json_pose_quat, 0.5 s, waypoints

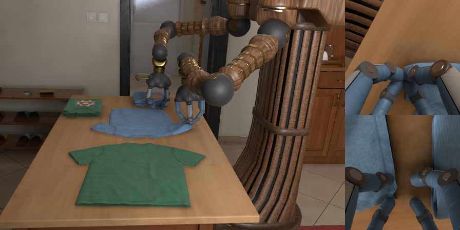R 509 -142 27, 0 -5 -100, -77 -64 3, 44, tips 0 -32 178, 31 0 179, 0 32 178, -32 0 179. L 375 131 35, -14 0 -99, 19 98 -3, 2, tips 0 12 174, 9 1 172, 0 -9 173, -10 0 172. Base. Camera 661 1616 584, -13 -94 -33, -99 11 5
{"right": {"position": [0.509, -0.142, 0.027], "rotation": [0.022, 0.904, -0.426, 0.010], "gripper": 0.044, "thumb": [0.000, -0.032, 0.178], "index": [0.031, 0.000, 0.179], "middle": [0.000, 0.032, 0.178], "ring": [-0.032, 0.000, 0.179]}, "left": {"position": [0.375, 0.131, 0.035], "rotation": [0.070, -0.094, -0.993, 0.007], "gripper": 0.002, "thumb": [0.000, 0.012, 0.174], "index": [0.009, 0.001, 0.172], "middle": [0.000, -0.009, 0.173], "ring": [-0.010, 0.000, 0.172]}, "base": [0.000, 0.000, 0.000]}

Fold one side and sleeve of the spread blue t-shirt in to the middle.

{"right": {"position": [0.510, -0.142, 0.022], "gripper": 0.034, "thumb": [0.000, -0.027, 0.176], "index": [0.023, 0.000, 0.176], "middle": [0.000, 0.024, 0.175], "ring": [-0.024, 0.000, 0.176]}, "left": {"gripper": 0.000, "thumb": [0.000, -0.001, 0.166], "index": [-0.009, 0.000, 0.159], "middle": [0.000, 0.011, 0.159], "ring": [0.009, 0.000, 0.159]}}
